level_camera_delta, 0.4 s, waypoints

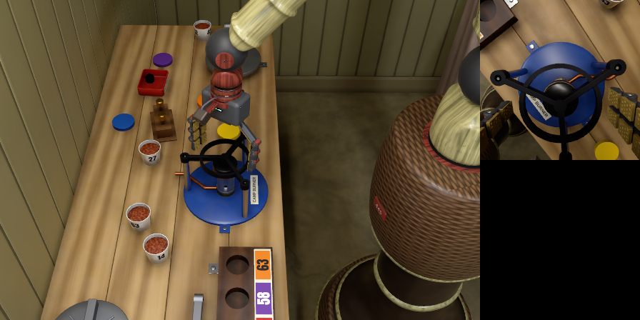R -32 906 850, -3 100 -8, -84 1 55, 129. Camera 1030, 0 73 68, 100 0 0

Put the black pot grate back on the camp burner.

R500488500500500500503
